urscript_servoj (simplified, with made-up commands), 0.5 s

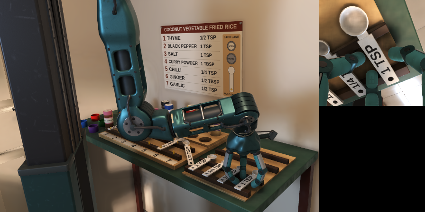R joints 11 -4 106 39 -92 106, 376 13 31, 0 0 -100, -37 -93 0, 33, tips 0 -20 152, 30 17 152, -17 10 152. Torso joints 811. Base. Camera 109 -698 479, 6 96 -28, 99 -8 -7
servoj([0.1888, -0.0666, 1.8432, 0.6788, -1.6090, 1.8490])
rq_move(198)
set_thumb([0.000, -0.020, 0.152])
set_index([0.030, 0.017, 0.152])
set_middle([-0.017, 0.010, 0.152])
set_torso([0.811])
set_base([0.000, 0.000, 0.0000])

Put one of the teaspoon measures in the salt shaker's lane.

servoj([0.1892, -0.0688, 1.8377, 0.6787, -1.6015, 1.8431])
rq_move(208)
set_index([0.022, 0.012, 0.153])
set_base([0.000, 0.000, -0.0001])
